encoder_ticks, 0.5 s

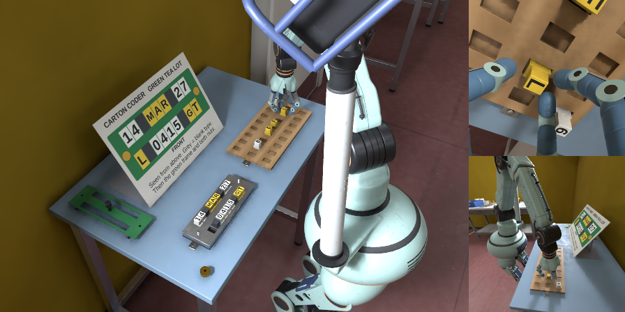R joints 29 31 109 7 34 -46, 398 -229 37, 0 0 -100, 98 21 0, 31, tips 0 -40 147, 14 8 147, -13 8 147. Torso joints 283. Base. Camera -329 809 1049, 48 -52 -71, -74 -68 0
2377,2396,3290,2124,2435,1519,31,0,-40,147,14,8,147,-13,8,147,283,0,0,2048

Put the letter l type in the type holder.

2377,2395,3290,2124,2435,1520,0,0,-23,146,5,3,145,-5,2,145,283,0,0,2048
